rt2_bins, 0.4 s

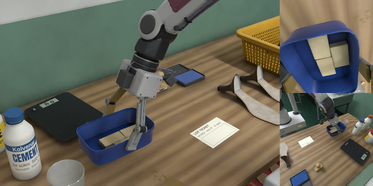R 447 390 89, 2 42 -91, -100 6 1, 112. Camera -88 733 599, 67 -52 -53, -61 -80 1

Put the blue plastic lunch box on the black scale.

0 171 125 134 128 127 75 62
